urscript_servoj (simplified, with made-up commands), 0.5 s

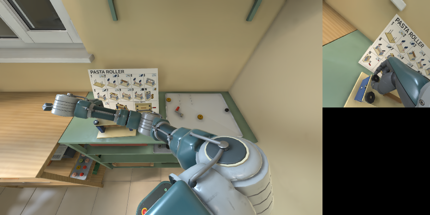R joints 52 3 -48 82 2 -109 74, 625 7 124, 0 -1 -100, 80 -60 1, 9, tips 13 31 124, 16 66 126, 7 44 65, -10 41 58, -21 40 52. Torso joints 720. Base. Head -39 50. Camera 117 -47 617, 50 -40 -77, -63 -78 0
servoj([0.9065, 0.0601, -0.8336, 1.4375, 0.0311, -1.9034, 1.2960])
rq_move(232)
set_thumb([0.013, 0.031, 0.124])
set_index([0.016, 0.066, 0.126])
set_middle([0.007, 0.044, 0.065])
set_ring([-0.010, 0.041, 0.058])
set_little([-0.021, 0.040, 0.052])
set_torso([0.720])
set_base([0.000, 0.000, 0.0000])
set_head([-0.6800, 0.8744])

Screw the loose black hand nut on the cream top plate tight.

servoj([0.8807, 0.3084, -0.8207, 1.5991, 0.5118, -1.4455, 0.5235])
rq_move(206)
set_thumb([0.014, 0.023, 0.124])
set_index([0.016, 0.072, 0.125])
set_middle([0.007, 0.044, 0.070])
set_ring([-0.009, 0.040, 0.061])
set_little([-0.021, 0.040, 0.055])
set_torso([0.721])
set_base([0.000, 0.000, -0.0019])
